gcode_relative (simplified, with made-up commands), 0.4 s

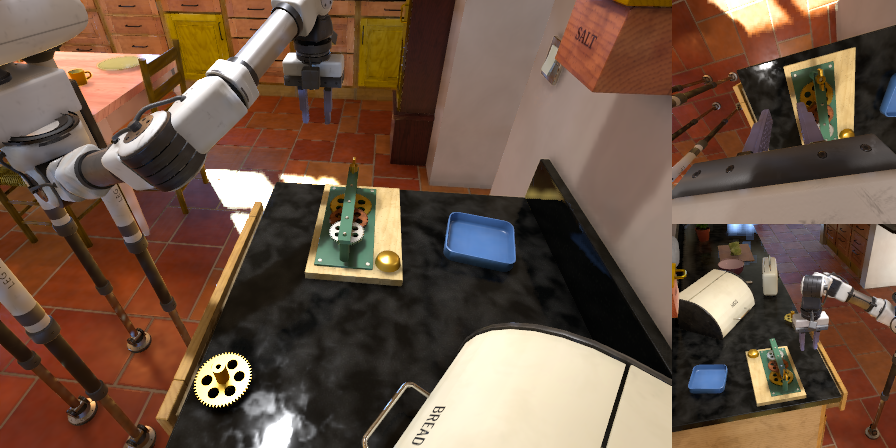R 679 263 217, 0 5 -100, 98 18 1, 35. Base. Camera 943 -419 546, -23 72 -65, 95 31 0

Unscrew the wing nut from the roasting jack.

G91 G1 X10.7 Y3.3 Z-0.3 A-1.9 B0.4 C0.5 S35.5
